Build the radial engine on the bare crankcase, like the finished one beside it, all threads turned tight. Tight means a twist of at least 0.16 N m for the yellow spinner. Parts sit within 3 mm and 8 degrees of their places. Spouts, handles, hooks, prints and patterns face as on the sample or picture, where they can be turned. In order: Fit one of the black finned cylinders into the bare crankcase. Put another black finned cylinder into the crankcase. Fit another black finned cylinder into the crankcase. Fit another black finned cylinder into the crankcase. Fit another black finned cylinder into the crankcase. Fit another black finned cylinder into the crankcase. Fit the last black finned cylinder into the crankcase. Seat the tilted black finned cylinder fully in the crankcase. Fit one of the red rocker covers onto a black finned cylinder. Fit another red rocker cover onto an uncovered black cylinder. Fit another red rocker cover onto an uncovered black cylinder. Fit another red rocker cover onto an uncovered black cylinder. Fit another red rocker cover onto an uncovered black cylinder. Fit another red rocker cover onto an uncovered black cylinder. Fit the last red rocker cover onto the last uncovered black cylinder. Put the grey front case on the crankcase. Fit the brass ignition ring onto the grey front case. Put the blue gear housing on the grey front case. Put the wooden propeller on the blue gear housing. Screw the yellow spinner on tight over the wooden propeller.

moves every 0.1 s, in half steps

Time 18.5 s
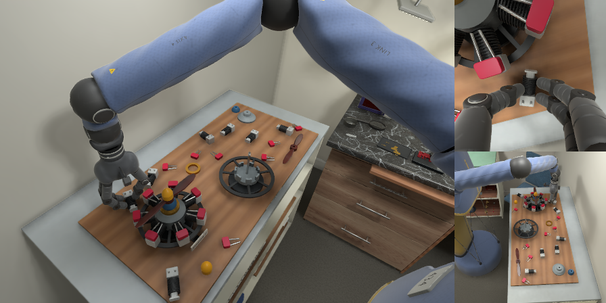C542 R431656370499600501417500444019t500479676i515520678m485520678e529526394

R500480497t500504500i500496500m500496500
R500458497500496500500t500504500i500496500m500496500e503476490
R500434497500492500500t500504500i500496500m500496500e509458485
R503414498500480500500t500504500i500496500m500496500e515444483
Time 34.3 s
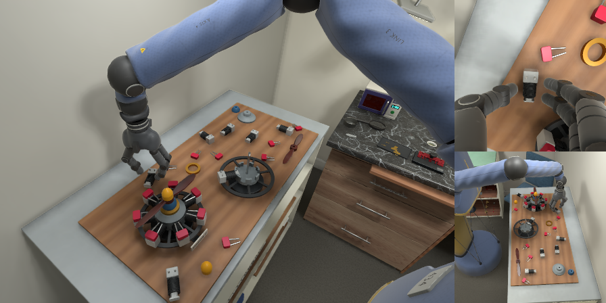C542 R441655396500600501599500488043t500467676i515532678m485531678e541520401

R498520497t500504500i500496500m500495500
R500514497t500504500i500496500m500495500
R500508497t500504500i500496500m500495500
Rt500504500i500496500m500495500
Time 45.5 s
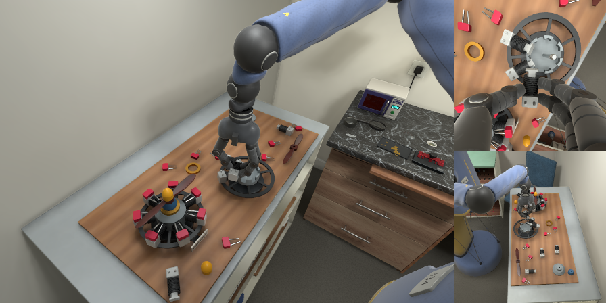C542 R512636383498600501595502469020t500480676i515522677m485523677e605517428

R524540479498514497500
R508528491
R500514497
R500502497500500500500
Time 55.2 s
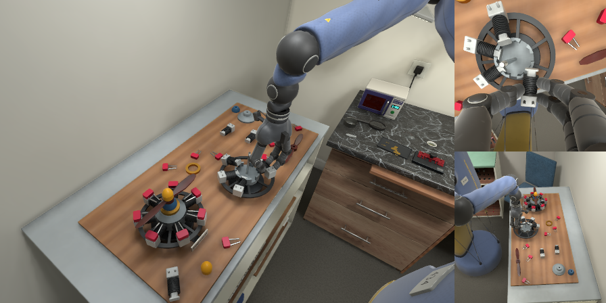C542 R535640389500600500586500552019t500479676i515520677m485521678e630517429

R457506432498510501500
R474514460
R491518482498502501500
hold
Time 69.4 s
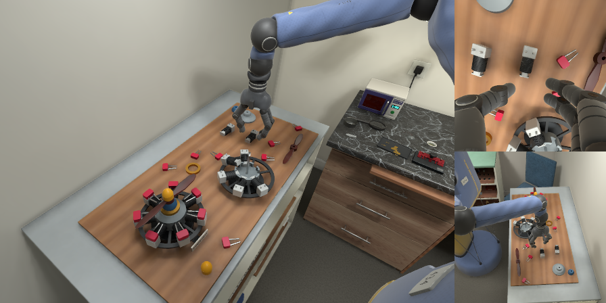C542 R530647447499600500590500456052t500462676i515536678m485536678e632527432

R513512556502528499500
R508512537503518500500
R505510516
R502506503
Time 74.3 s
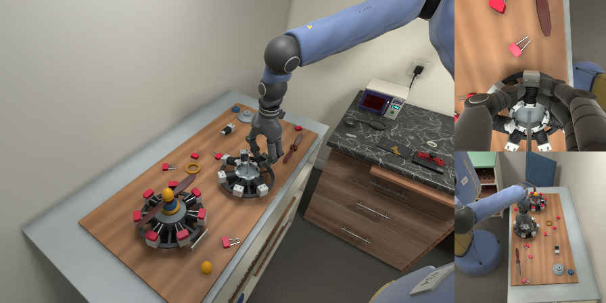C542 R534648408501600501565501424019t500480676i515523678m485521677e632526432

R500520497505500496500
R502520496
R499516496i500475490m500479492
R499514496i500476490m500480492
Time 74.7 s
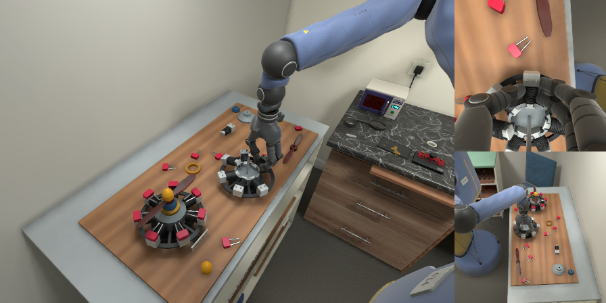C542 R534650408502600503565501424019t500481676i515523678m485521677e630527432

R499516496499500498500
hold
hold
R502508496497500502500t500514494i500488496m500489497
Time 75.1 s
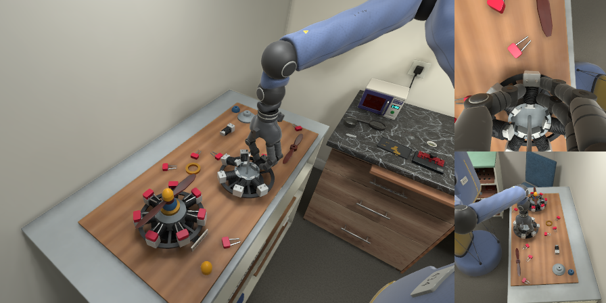C542 R534650409502600503565501424019t500481675i515523678m485522676e630527433

R502502496493500508500t500499500i500499500m500499500
R503500498493500508500t500498500i500501500m500501500
R503496498494500505500t500498500i500503500m500503500
R499490496t500497500i500504500m500504500
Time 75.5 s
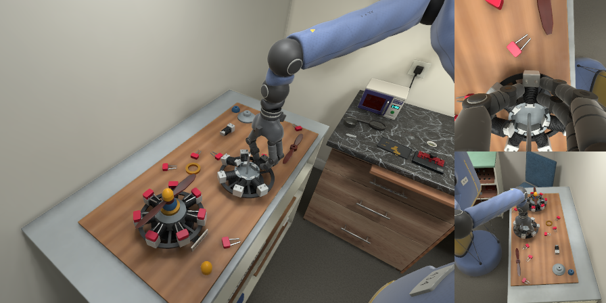C542 R535650409497600498565501424024t500478676i515525678m485524677e637530433

R498480497t500490500i500508499m500508500
R497460502t500484501i500511500m500513501
R493444513m500509501e508476491
R481448540502496499500m500506501e497472492
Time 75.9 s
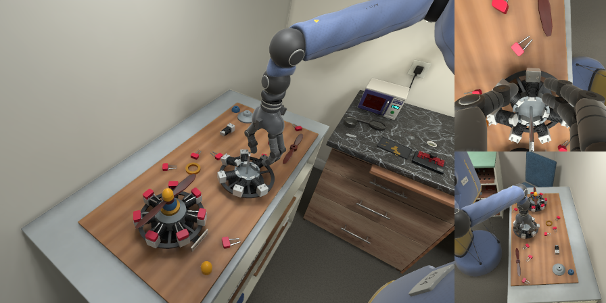C542 R534643410496600497565500424047t500465676i515535678m485534678e638526432

R466462567502492499500e479482496
R457484584502492499500e467494500
R453504590503492498500m500501500e458504505
R455516588503492498500e452510507
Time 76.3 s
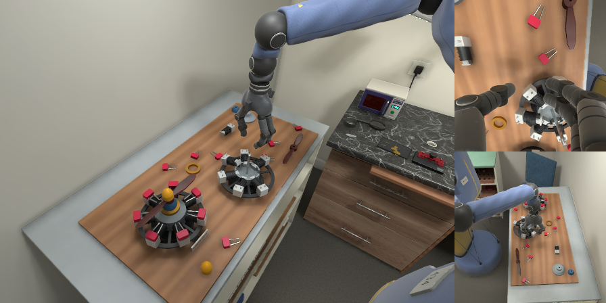C542 R526639427498600498570500428052t500462677i515537678m485536678e631523431

R456520587504494499500e449514507
R456520587504494499500e448514505
R456520587504492499500e442516504
R456520587504492499500e440516504
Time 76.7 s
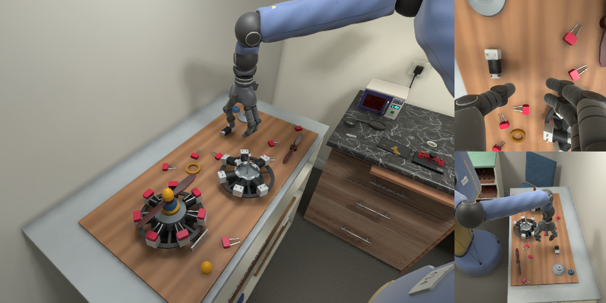C542 R516643447500600498574499432052t500462677i515537678m485537678e619525432

R457522584503492500500e438518502
R461520574503494500500
R471520558504496499500
R481516535
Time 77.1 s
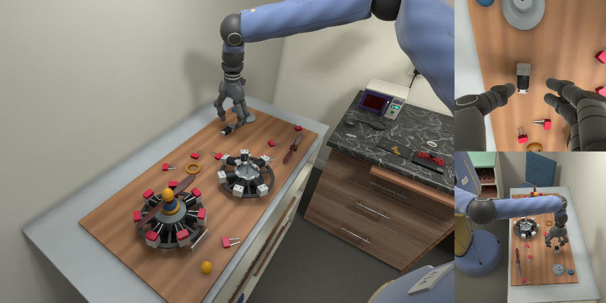C542 R508649464501600499577499436052t500462677i515537678m485537678e607529432

R491512515
R498506504
hold
R500498497501500502500
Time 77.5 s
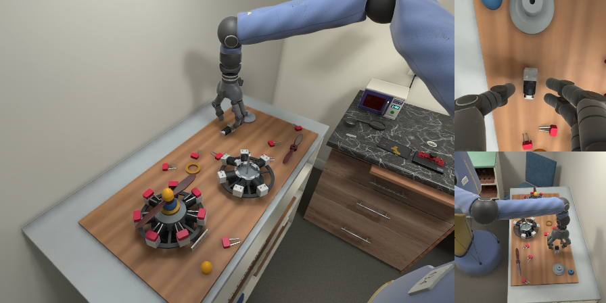C542 R507651467500600500577500436052t500462677i515537678m485537678e605530432

hold
Rt500504500i500495500m500496500
R499502496t500505500m500495500
R499508496t500505500i500495500m500495500
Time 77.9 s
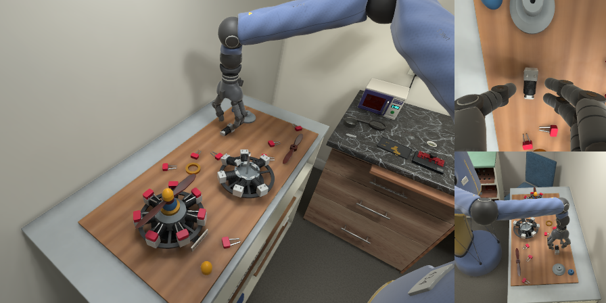C542 R507651466500600500577500436047t500465677i515534678m485534678e606530433

R499518498t500505500i500495500m500495500
R499526498t500505500i500495500m500495500
R500526497t500505500i500495500m500495500
R500518497t500505500i500495500m500495500
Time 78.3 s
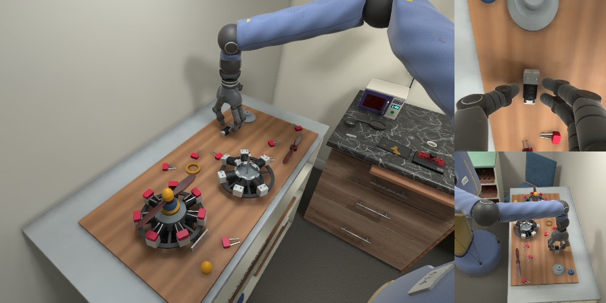C542 R507656467500600500577500436037t500470677i515529678m485529678e605533433

R500512497t500505500i500495500m500495500
R500506497t500505500i500495500m500495500
Rt500505500i500495500m500495500
Rt500505500i500495500m500495500
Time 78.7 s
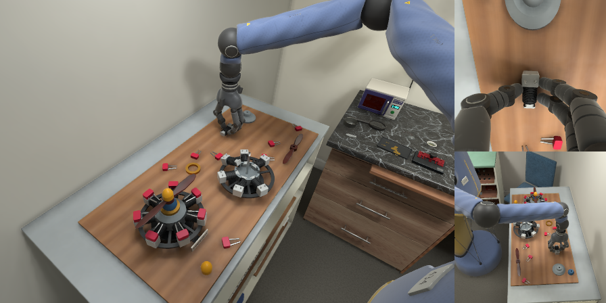C542 R507659467500600500577500436025t500476677i515523678m485523678e605535434

Rt500501500i500499500m500499500
Rt500511496i500491497m500492497
Rt500521490i500483493m500484493
Rt500530486i500476490m500478491
R499488496t500528486
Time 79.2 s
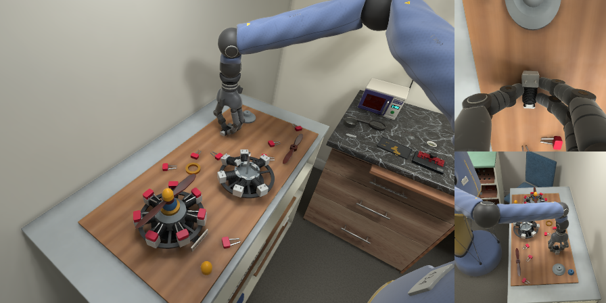C542 R507659467500600500577500436021t500478676i515521678m485521677e605535434

R501474494t500528487m500478492
R509452485500506500500e512478496
R519436470500512500500e526470495
R537438446500524500500e549474497
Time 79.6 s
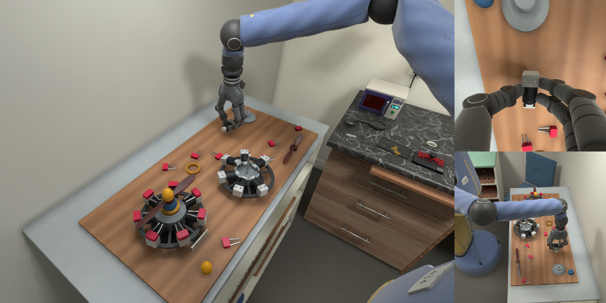C542 R509650464500600500574501433020t500479676i515521678m485521678e609529433

R549452426500534500500
R557466417500538500500
R560476410499540498500
R555482409498540497500e556500500
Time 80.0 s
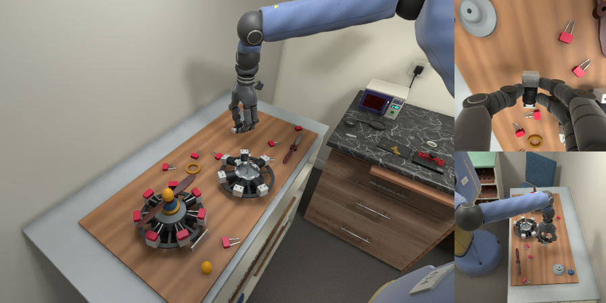C542 R521642447499600501553502415020t500479676i515521678m485521678e625527433

R550482405497538500500e550496496
R547482400497538500500e544484491
R543482398499540498500e531472488
R537482398498540497500e521480491
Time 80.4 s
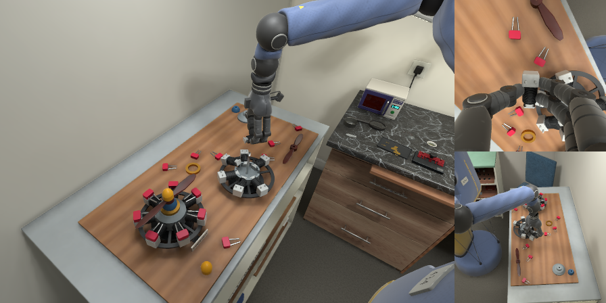C542 R530640429499600501530501405020t500479676i515521678m485521678e635523431

R530482395496538498500e519490495
R527486395497538500500e516498498
R524494395497538500500e507500499
R521512407497534500500e497508502
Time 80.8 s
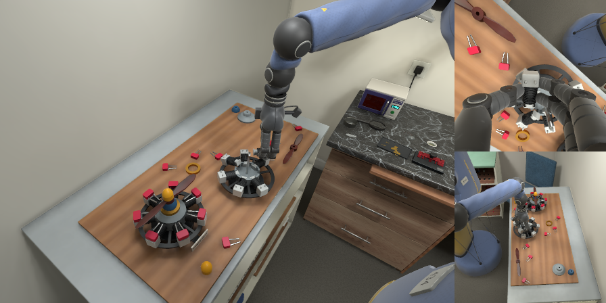C542 R537637404499600501497501400020t500479676i515521678m485521678e637520430

R516526426497528500500e489516506
R510530457497516500500
R504526482497506500500
R501514494
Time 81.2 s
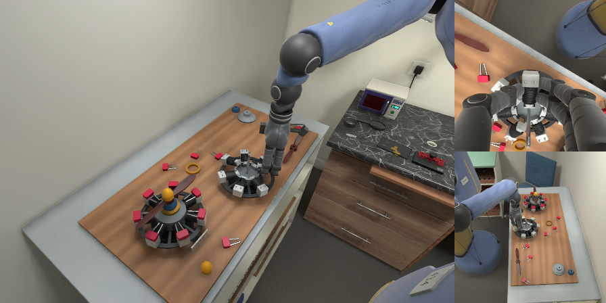C542 R539643394499600500484500401020t500479676i515521678m485521678e635523431

hold
hold
hold
hold
R499502496501504502500
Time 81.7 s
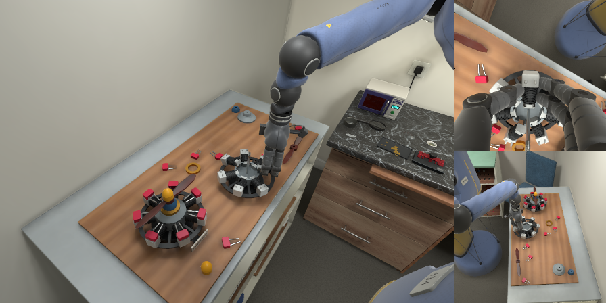C542 R539643394499600500484499401020t500479676i515521678m485521678e635524431

R498506494502506503500
R499508496
R499508498
R499508498499500496500
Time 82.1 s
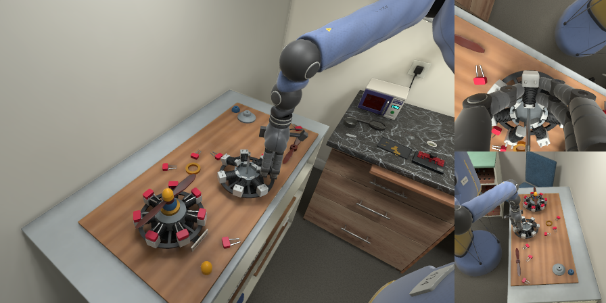C542 R539646394498600501481500402020t500479676i515521678m485521678e635525432

R498510497499500493500
R498512497499500493500
R499514496498500491500
R500518497498500491500
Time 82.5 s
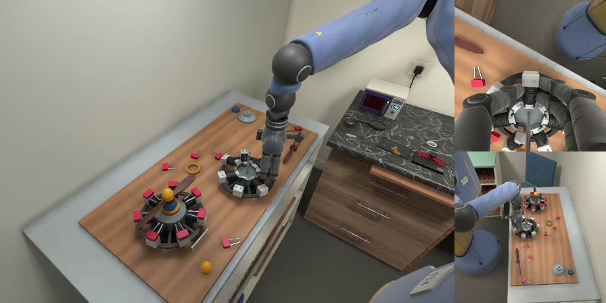C542 R539648394503600499481500402020t500478676i515521678m485521677e629525432

R499520498
R499518498500500497500
R500514497
R500514497e494506502
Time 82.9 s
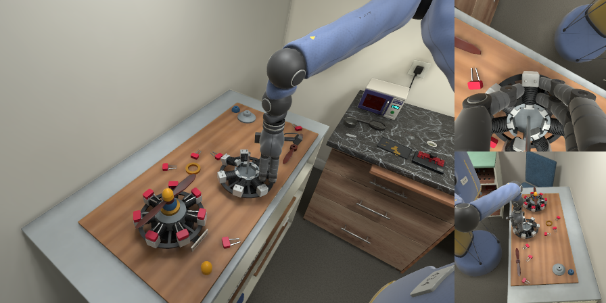C542 R539650394505600499481500402020t500478676i515521678m485520677e627527433

R500514497500500500500
hold
hold
R500508497500500503500t500514494i500488496m500489496
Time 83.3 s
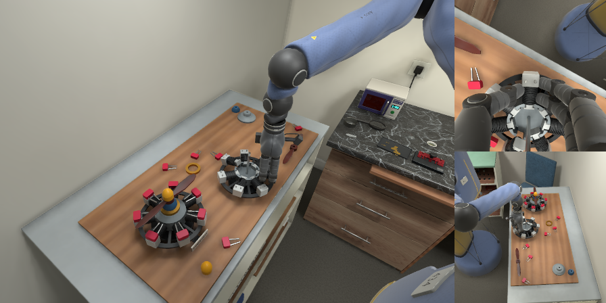C542 R539651394504600500481500402020t500479676i515521678m485521677e627526432

R500502497502500509500t500499500i500499500m500499500
R502500496502500509500t500498500i500501500m500501500
R502496496502500506500t500498500i500503500m500502500
R500488497501500504500t500497500i500504500m500504500
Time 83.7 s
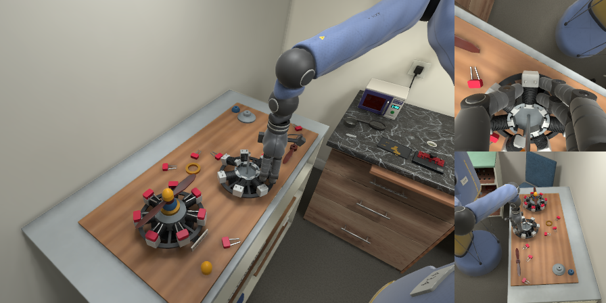C542 R539650394498600501481500402025t500476676i515523678m485522677e633527433

R498478497500502500500t500492500i500508500m500508500
R486460498499506496500t500487501i500512500m500513501
R469450499498510491500
R447460501496518485500e419464487
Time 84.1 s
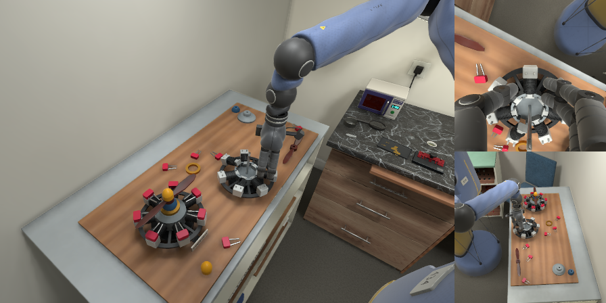C542 R536643394501600500477500403046t500465677i515534678m485533678e630523431

R427476504494526479500t500497500e385466486
R419488510492528476500m500502500e372460476
R419492520492528476500e377466472
R429492533490528477500e393480474
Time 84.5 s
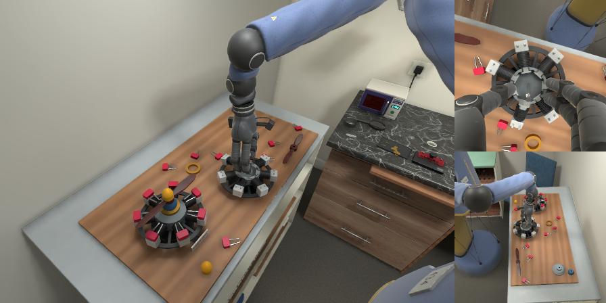C542 R520640397517598492458500409052t500462677i515536678m485536678e603514426

R438494544488530479500e401482471
R443496550488528481500e407490471
R448498548489524483500e412496472
R466504534494516489500e434500478
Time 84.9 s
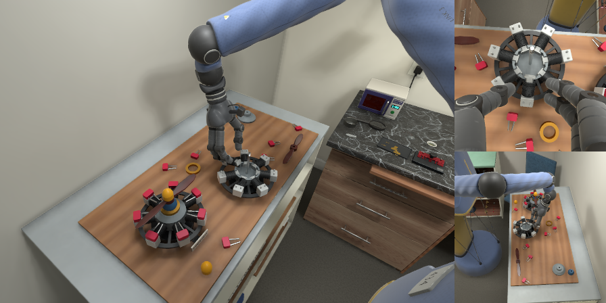C542 R507639407528593477440499420052t500462677i515536678m485537678e583511420

R481508518499508496500e461498485
hold
R502498499
hold
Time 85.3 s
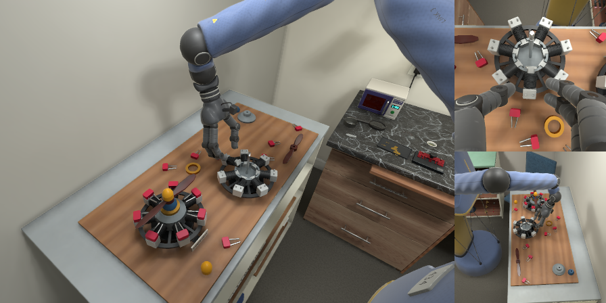C542 R505641410530592475437499422052t500462677i515536678m485537678e579510418

hold
R499504496t500504500i500496500m500496500
R502510493t500505500i500495500m500495500
R507516492t500505500i500495500m500495500
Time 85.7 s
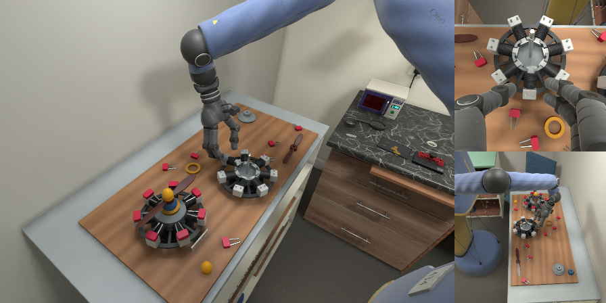C542 R505642410529592476437499422047t500465677i515534678m485534678e579511419

R508522491500500503500t500505500i500495500m500495500
R508522491t500505500i500495500m500495500
R507518492t500505500i500495500m500495500
R505510494t500505500i500495500m500495500
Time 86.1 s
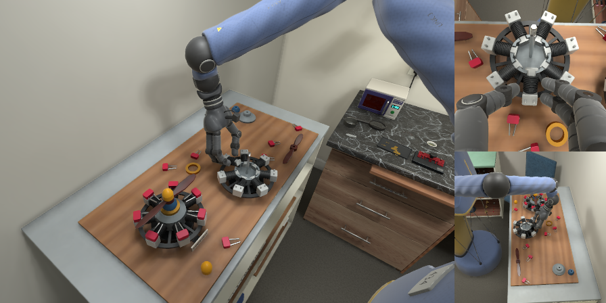C542 R507647409528593475437498422035t500471677i515528678m485529678e581515421

R504504495t500505500i500495500m500495500
R500500497t500505500i500495500m500495500
Rt500505500i500495500m500495500
R499498496t500505500i500495500m500495500
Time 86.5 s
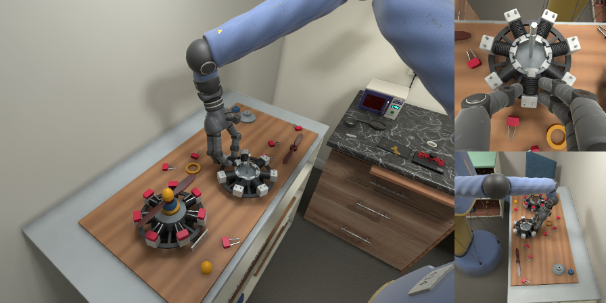C542 R507648408528593475437498422025t500476677i515523678m485524678e581515421

Rt500505499i500496499m500497499
R500498497t500515494i500488496m500489496
R500498497501500502500t500526488i500480492m500481492
R500494497502498503500t500529486i500477490m500478491
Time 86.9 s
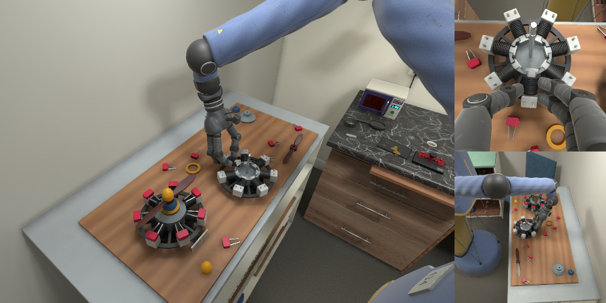C542 R507648408528593476437498422022t500478676i515522678m485522678e581515421

R500488497504498505500t500529486i500476490m500477491
R502486496509498511500i500477491
R504488495514496517500
R505488494516496521500e552486508
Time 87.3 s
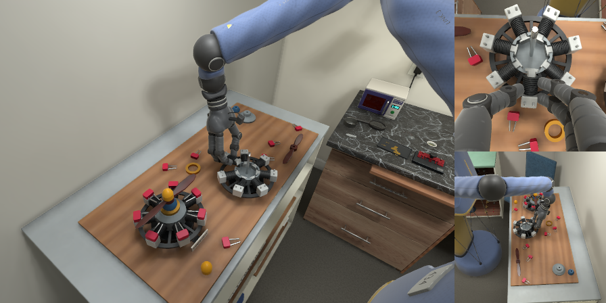C542 R507646408521596482439499421021t500478676i515521678m485521677e588513423

R502488493516496521500e552490508
R502488493516496521500e556510517
R504492492515496519500e561528526
R505492494514498517500e556524523
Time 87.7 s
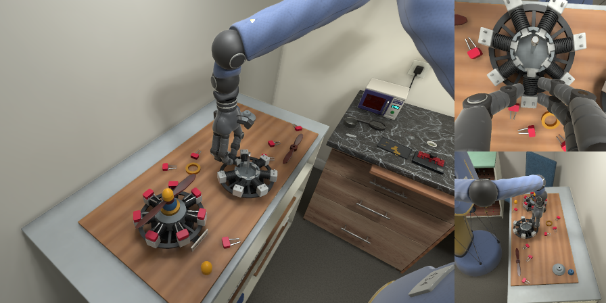C542 R508645407507600494442499419021t500478676i515521678m485521677e600514425

R505492494512498516500e543510512
R502492493507498509500
hold
hold
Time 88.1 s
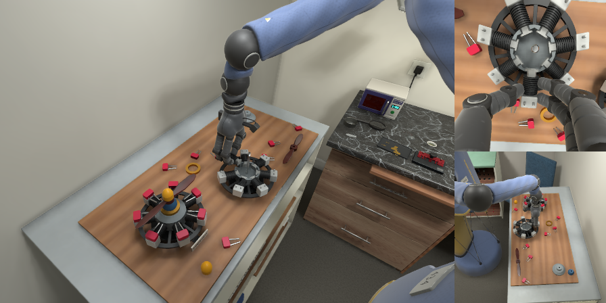C542 R508644407499600500443500418021t500478676i515521678m485521677e606514427

hold
R500502497499496498500
R499506496498494497500
R499508496499496498500
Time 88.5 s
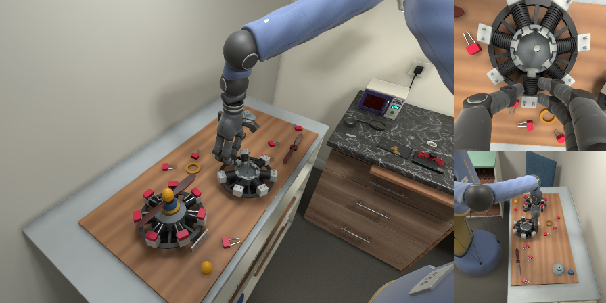C542 R508645407501600499445500417021t500478676i515521678m485521677e605515427

R500508497
R502510496502500503500
R502510496505500506500
R502512496506500508500
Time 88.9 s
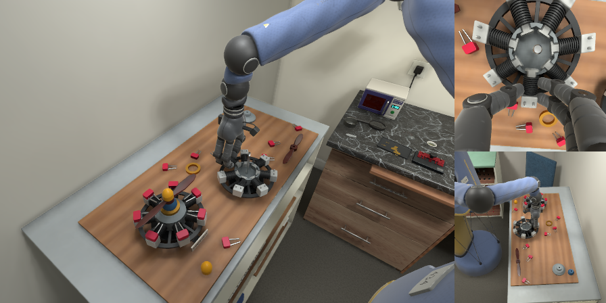C542 R508647407499600501445500416021t500478676i515521678m485522678e606516428

R500514497506500508500
R500518497505500506500
R500520497504500505500
R500520497
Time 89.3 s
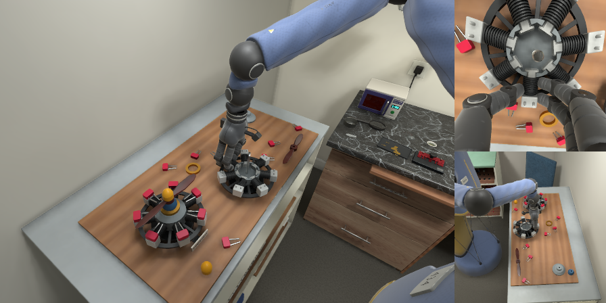C542 R508650407495600504445500416021t500478676i515521677m485522678e607518429

R499516498
R500518497500500500500
hold
R500518497
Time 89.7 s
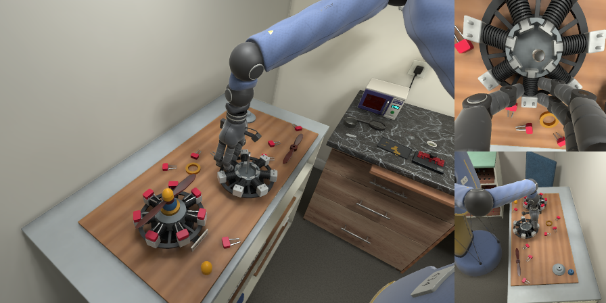C542 R508651407495600503445500417021t500478676i515521677m485522678e607519429

hold
hold
R499512498498500497500t500515494i500488496m500488496e489504499
R499506498495500491500t500500501i500499500m500499500
R499502498495500491500t500498500i500501500m500501500
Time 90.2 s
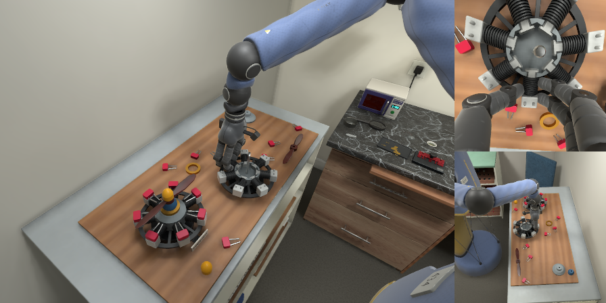C542 R508651407498600501445500417022t500478676i515522677m485522678e605518428

R499498498496500495500t500497500i500502500m500503500
R500490497t500497500i500503500m500504500
R501476494t500492500i500508500m500508500
R501452484502494499500t500489500i500511500m500510500
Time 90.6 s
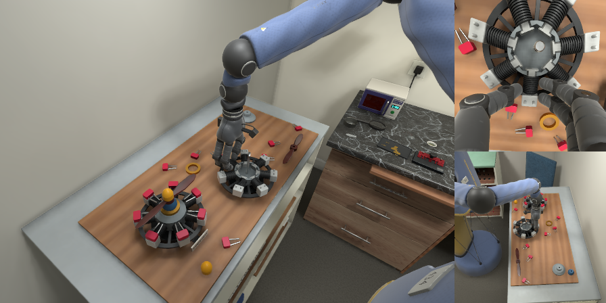C542 R508649407500600499445499417030t500473676i515526677m485527678e604517428

R497438467502488499500
R496452432500478500500t500495500e489466483
R495478402500470500500i500502501e471474482
R494494388500466500500e458484485
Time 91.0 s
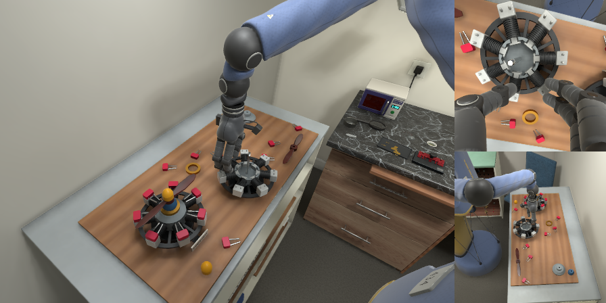C542 R507639394500600500459500409048t500464676i515535678m485535678e601509424

R493504387500464500500e449492487
R495508387500464500500e445494485
R497508388499466498500e441496483
R495504387497466500500e438494480
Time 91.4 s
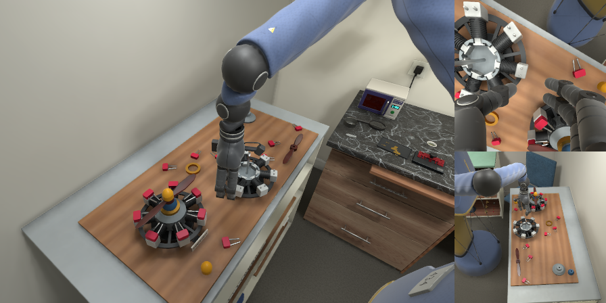C542 R506641370500600501484501401048t500464676i515535678m485535678e588506419

R494506385498464501500e433496476
R494514388498464501500e426502474
R494526395498466501500e423512473
R494542421498470501500e432526484
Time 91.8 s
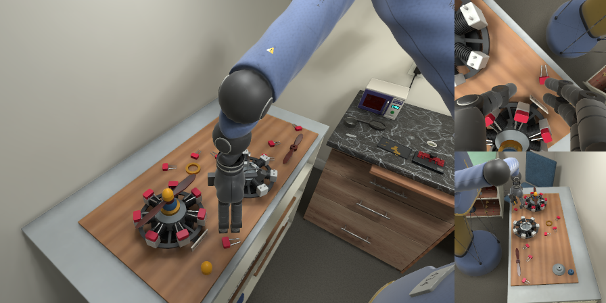C542 R504644346499600501511501401048t500464676i515535678m485535678e571505412

R501556449497476500500e445540495
R502546476497486500500e470536503
R501530492e488528507
R500512497e499518508
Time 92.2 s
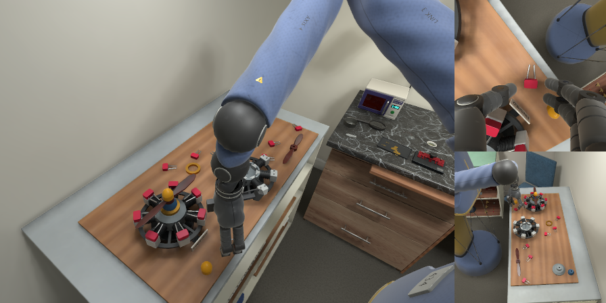C542 R504655339500600500522500403048t500464676i515535678m485535678e562512411

R499502498501500502500e502508506
Re504506505
hold
R500500497t500503501i500495500m500496500
